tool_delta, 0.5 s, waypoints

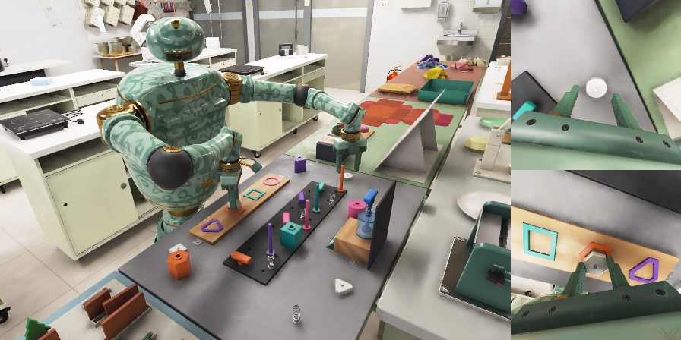R -97 569 890, 0 100 0, -10 0 -99, 39. L 321 574 1091, 0 100 0, 99 0 17, 60. Base. Camera 616, -2 46 89, 100 5 0

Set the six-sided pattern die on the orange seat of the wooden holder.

R500501516499500500495 L501500523500500499500 B500500500
